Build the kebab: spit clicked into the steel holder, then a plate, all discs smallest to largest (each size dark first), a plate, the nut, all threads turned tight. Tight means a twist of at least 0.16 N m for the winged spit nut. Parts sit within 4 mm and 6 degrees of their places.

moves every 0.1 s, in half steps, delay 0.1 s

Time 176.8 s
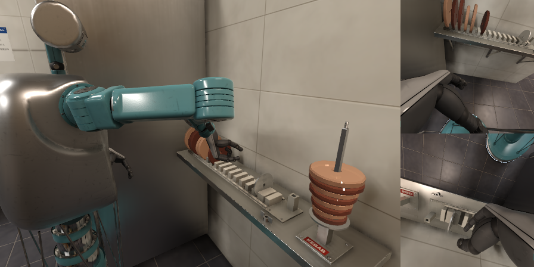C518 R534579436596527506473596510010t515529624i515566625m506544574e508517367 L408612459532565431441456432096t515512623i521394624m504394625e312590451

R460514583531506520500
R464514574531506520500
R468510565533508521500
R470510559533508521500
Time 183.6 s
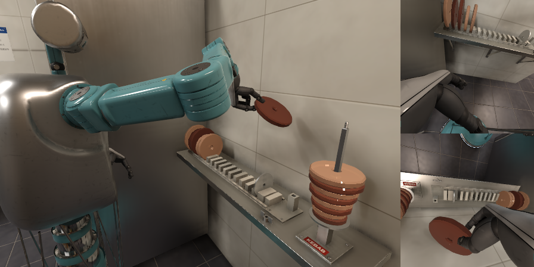C518 R551529424594533504468585541004t516532624i517559625m506545562e502510350 L408612459532565431441456432096t515512623i521394624m504394625e312590451

R544446412470498478500
R544454412470498478500
R544464412472498479500
R544480414475498483500
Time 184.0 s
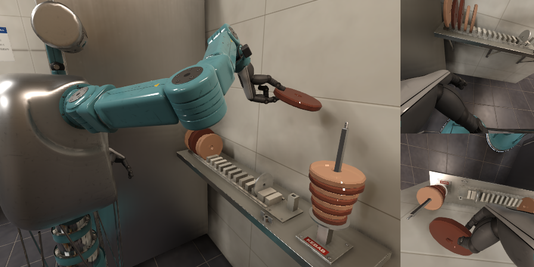C518 R561518405598520501481596521004t516532624i517559625m506545562e499512343 L408612459532565431441456432096t515512623i521394624m504394625e312590451

R540496417480498485500
R538510423484498487500
R535520428487498490500t504532486
R534526432489500491500
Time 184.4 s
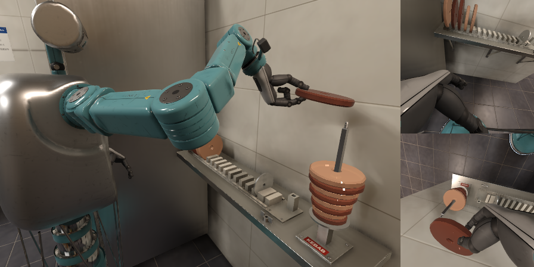C518 R569518388599510501490599507004t516532624i517559625m506545562e495518336 L408612459532565431441456432096t515512623i521394624m504394625e312590451

R534528432491500492500
R525522448492500494500
R511510474
R500500496499500497500
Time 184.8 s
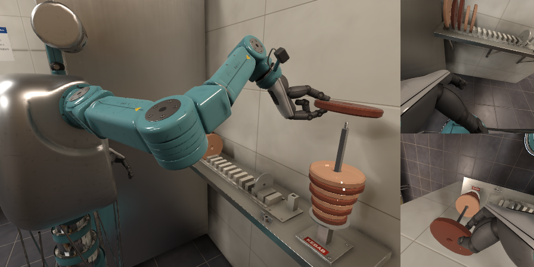C518 R575523376600507501493600501004t516533624i517559625m506545562e490523329 L408612459532565431441456432096t515512623i521394624m504394625e312590451

R499498502
hold
R500502500
R503516497
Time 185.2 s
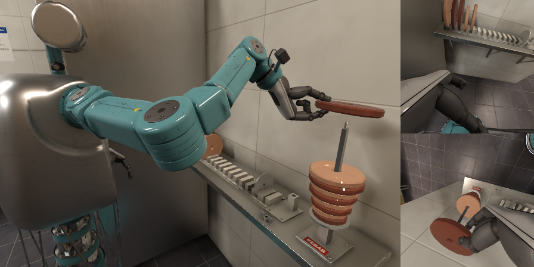C518 R575523376600506501494600501004t516533624i517559625m506545562e490524329 L408612459532565431441456432096t515512623i521394624m504394625e312590451

R507534494
R505544493
R502546496e491518492 Le500498500
R498546499503500503500
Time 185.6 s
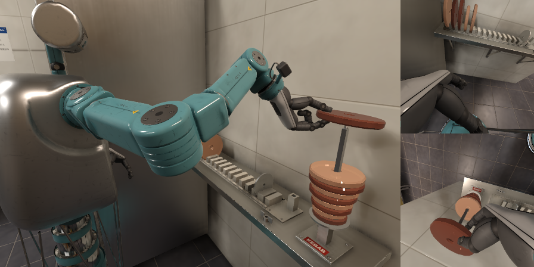C518 R577531375600506501494600501004t516533624i517559625m506545562e488525327 L408612459532565431441456432096t515512623i521394624m504394625e312590451

R500548500505500504500
R500568500503500503500
R500582500503500503500
R498584499
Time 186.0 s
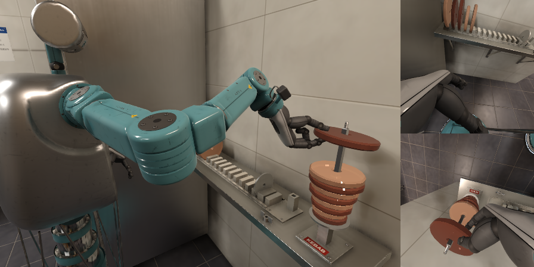C518 R577543375600509501491600503004t516533624i517559625m506545562e486528326 L408612459532565431441456432096t515512623i521394624m504394625e311590451

R498572499
R497552501
R499532502
R500514500
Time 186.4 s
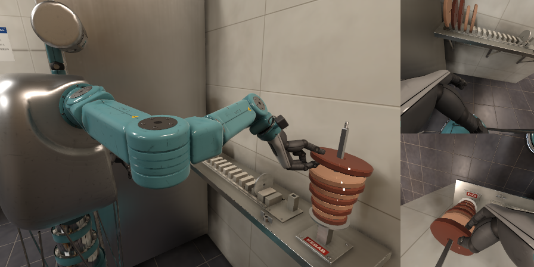C518 R576557375600510501490599504004t516533624i517559625m506545562e485529324 L408612459532565431441456432096t515512623i521394624m504394625e311590451

hold
hold
hold
R500500500500500500500t503517495i502485495
R499498502t501500500i500499500
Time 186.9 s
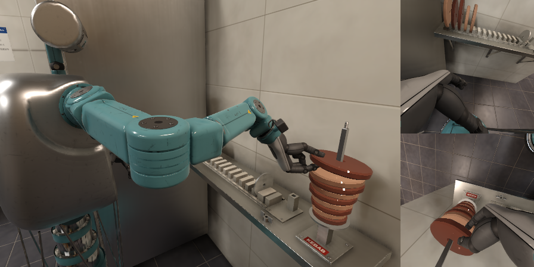C518 R576559375599510501490599504004t516533624i517559625m506545562e485529324 L408612459532565431441456432096t515512623i521394624m504394625e311590451

Rt500499500i500501500
Rt500499500i500501500
Rt500498499i500501499
Rt500497499i500502499
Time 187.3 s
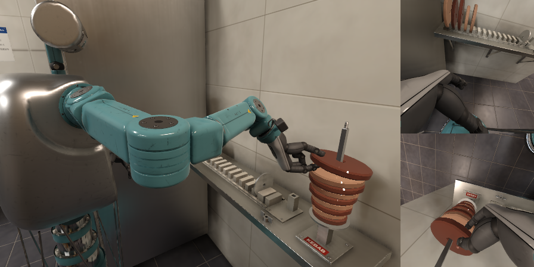C518 R576558375599510501490599504007t516531624i517562626m506545562e485528324 L408612459532565431441456432096t515512623i521394624m504394625e311590451

hold
Ri500503500
hold
R498502499e496508498
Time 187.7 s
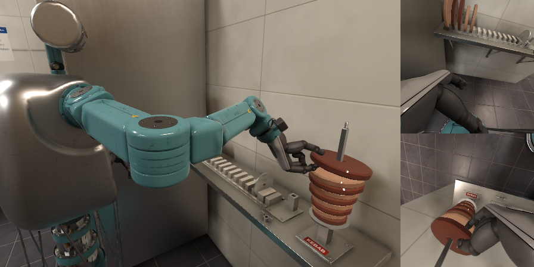C518 R576558375600510501490599504010t516528623i517562625m506545562e485528324 L408612459532565431441456432096t515512623i521394624m504394625e311590451

R494506499
R487514499i500503501
R480516500i499503501
R477510499i499505501
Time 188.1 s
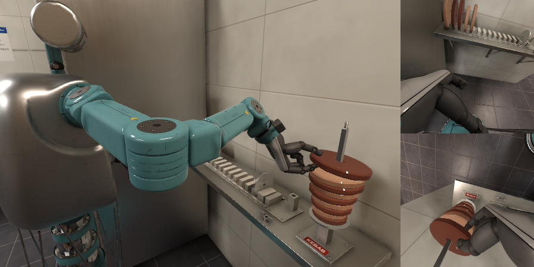C518 R575559375600510501490599504010t516528623i517561625m506545562e484530324 L408612459532565431441456432096t515512623i521394624m504394625e311590451

R477506499
R476506500i500503500
R466506507502500501500
R452498516504498502500
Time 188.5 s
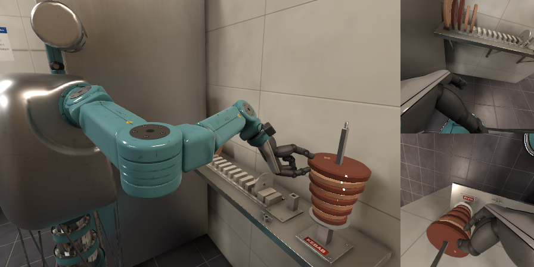C518 R569561375599510501490599504013t516528623i516567625m506545562e482531322 L408612459532565431441456432096t515512623i521394624m504394625e311590451

R443500536508496508500t500500501i500498500m500499503e492510494
R444510565516492513500t499500501i499498500m500499506e509500508
R450518590521490518500m500500507e526490520
R452522597522488520500t499501500
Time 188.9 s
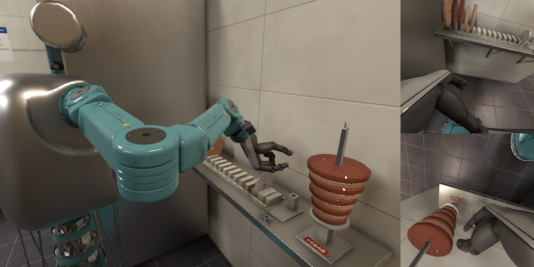C518 R558562386598516506483598512011t516528624i516565625m506544566e481532321 L408612459532565431441456432096t515512623i521394624m504394625e311590451

R453520595524488521500m500501504
R451522592524488521500m500500502
R451522594524488519500m500500502
R451522594524488519500m500500502
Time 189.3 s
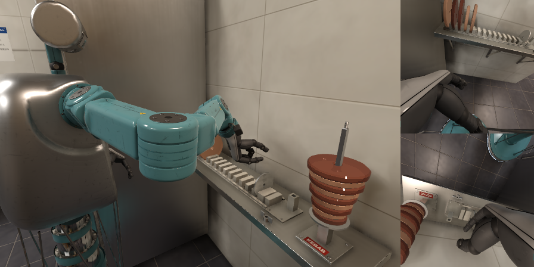C518 R547567406594529517468591526011t515528624i516565625m506545571e488528327 L408612459532565431441456432096t515512623i521394624m504394625e311590451

R451522594523488518500
R451522594523488518500m500500502
R451522594524490519500
R453522595524492519500m500499501
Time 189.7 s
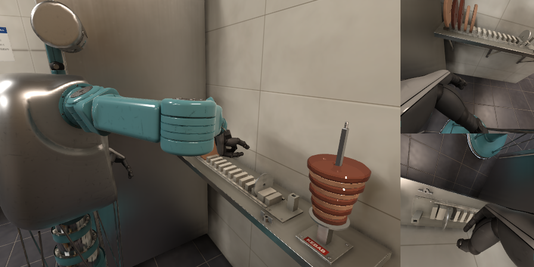C518 R537572427588537530454580537011t515528624i516565625m506544573e495522336 L408612459532565431441456432096t515512623i521394624m504394625e312590451

R453522595524494519500m500499501
R451522594524496519500
R451522594525498517500e530490572
R451520594525500517500
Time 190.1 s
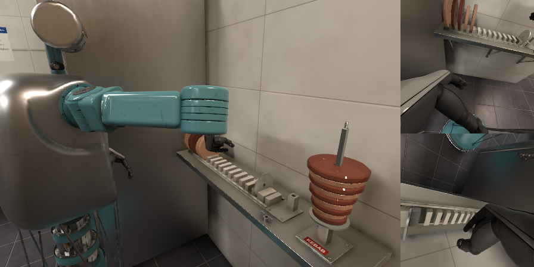C518 R526577448581542539442566549010t515528624i516565625m507544574e503519349 L408612459532565431441456432096t515512623i521394624m504394625e312590451

R451520594523502517500
R448522595524504515500
R450522596526506516500
R450520596526510516500
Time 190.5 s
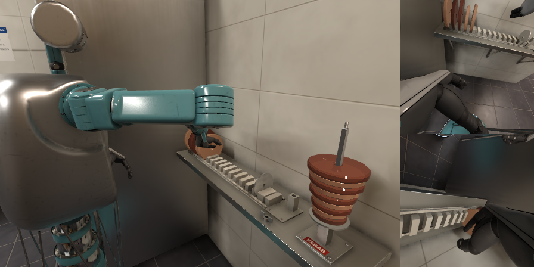C518 R515582468577545545437549560010t515528624i516565625m507544574e508521366 L408612459532565431441456432096t515512623i521394624m504394625e312590451

R450520596524512515500
R448520595524514515500
R448520595524516515500e485560590
R450520596524518515500e476562590
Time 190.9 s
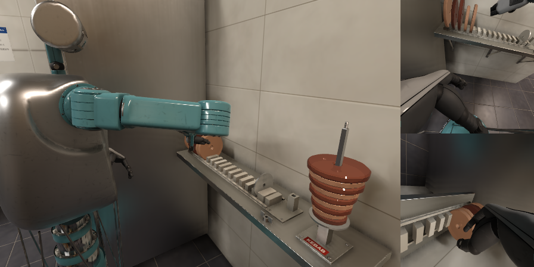C518 R503587488576546546438530573010t515528624i516565625m507544574e508532384 L408612459532565431441456432096t515512623i521394624m504394625e312590451

R449518598526518516500e466564588
R450520596526518516500
R459520591522518514500
R473524582519516511500
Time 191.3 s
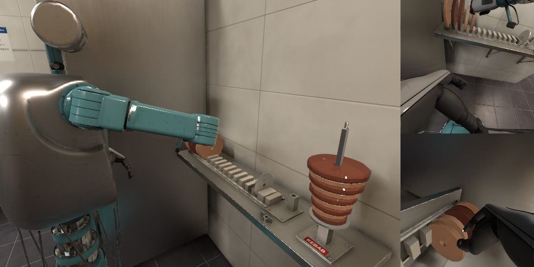C518 R492591509576548544446509584010t515528624i516565625m507544574e502545403 L408612459532565431441456432096t515512623i521394624m504394625e312590451

R487520560515510506500
R499510528
hold
R504498500500500500500
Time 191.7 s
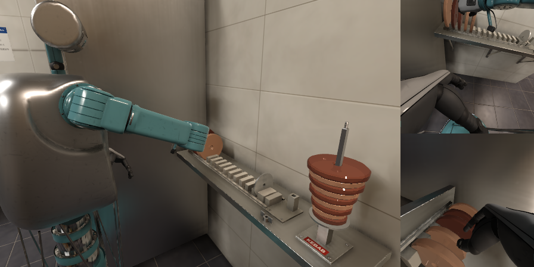C518 R489595519577548543451500587010t515528624i516565625m507544574e494553413 L408612459532565431441456432096t515512623i521394624m504394625e312590451

hold
hold
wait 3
R503500499
hold
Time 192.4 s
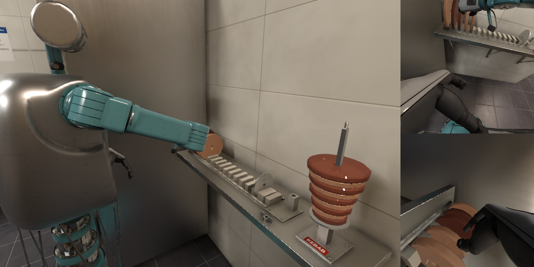C518 R490595519576548543451500587010t515528624i516565625m507544574e494553413 L408612459532565431441456432096t515512623i521394624m504394625e311590451

hold
hold
R512510507
R525518513
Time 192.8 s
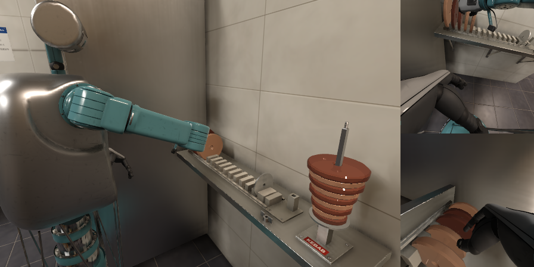C518 R490595519576548543451500587010t515528624i516565625m507544574e494553413 L408612459532565431441456432096t515512623i521394624m504394625e311590451

R523516512
R516510509i499501500
R510506507
R510506507
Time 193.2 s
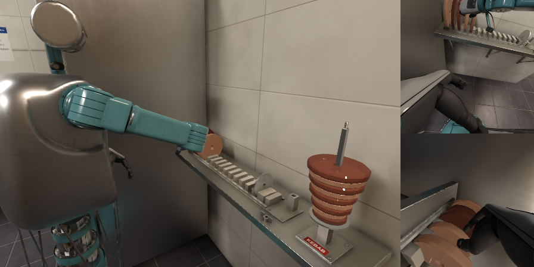C518 R494598521576548543451500587009t515529624i515564625m507543574e493554414 L408612459532565431441456432096t515512623i521394624m504394625e311590451

R510508507i500502500
R510508507i500503501
R510508507
Rt500499501i499505501
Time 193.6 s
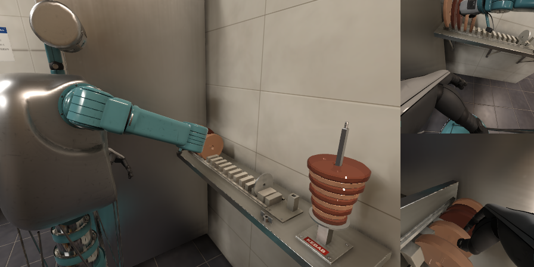C518 R496598521576548544450499587008t515529624i515563625m507543573e493554414 L408612459532565431441456432096t515512623i521394624m504394625e311590451

Rm499501501
Rm499501502
Rt501498500
Rt500506500i500496500
Ri500495500m500501501
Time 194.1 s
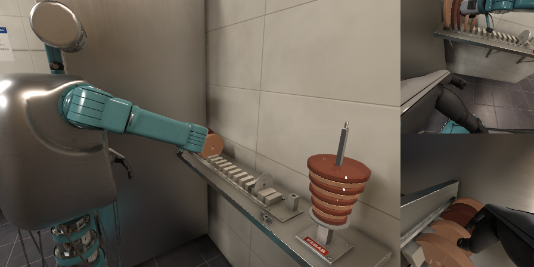C518 R496598522576548544450499587008t515530625i515564625m506542573e493555414 L408612459532565431441456432096t515512623i521394624m504394625e311590451

Ri501494500
Rt501505498i501493498
Rt502517493i503482493m500501499
Rt504529487i505472487m500500497
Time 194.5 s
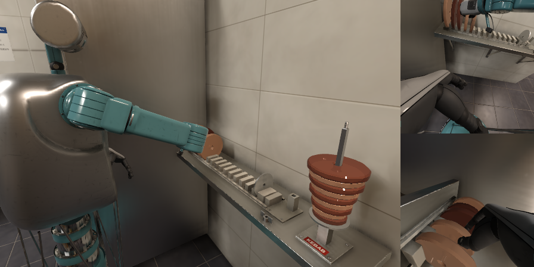C518 R497599522576548544451499587004t515533625i515562626m506542573e493555414 L408612459532565431441456432096t515512623i521394624m504394625e311590451

Rt504532485i506470485m500500497
Rm500500497
R499502502t504531486m500500497
Rm500500497
R501486503m500500497
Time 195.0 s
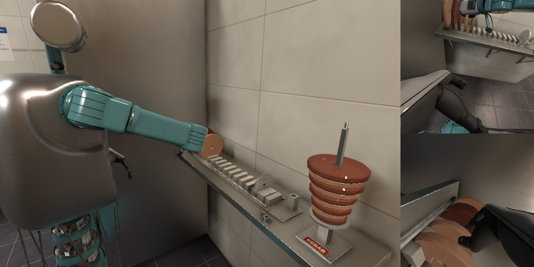C518 R497599522576548543451500587002t515534624i516560625m506542569e493555414 L408612459532565431441456432096t515512623i521394624m504394625e311590451

R501458503e514468504
R499424502m500500497e523448503
R498398499e523438501
R498386499e522434501
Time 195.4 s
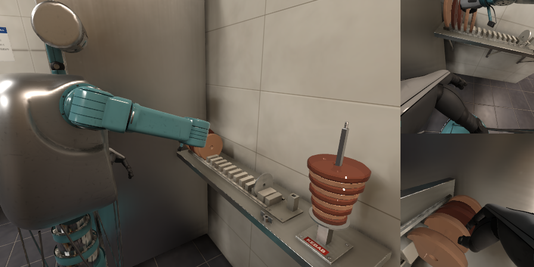C518 R497591522576548543451500587002t516534624i516560625m507542566e495549415 L408612459532565431441456432096t515512623i521394624m504394625e311590451

R500384500m500501499e519430502
R500386500e516430503
R500384500e513430501
R505390489499500497500m500502499e511430494
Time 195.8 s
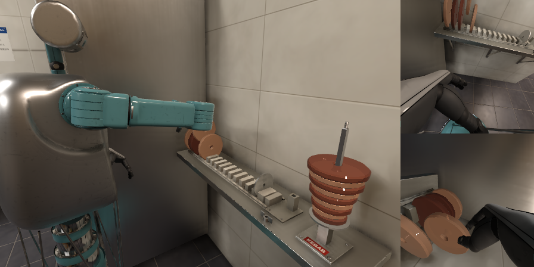C518 R497567522576548543451500587002t516534624i516560625m507543564e499534415 L408612459532565431441456432096t515512623i521394624m504394625e311590451

R515398471493500495500
R529416447486500492500
R541440426481498488500
R549460412478498486500
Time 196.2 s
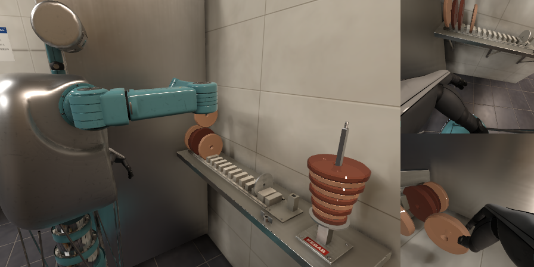C518 R500546516578548541451506587003t516534624i516560625m507545563e503520410 L408612459532565431441456432096t515512623i521394624m504394625e311590451

R551468407476500485500
R552468405476500485500
R552470405476498485500e510466422
R552470405476498485500e507470423
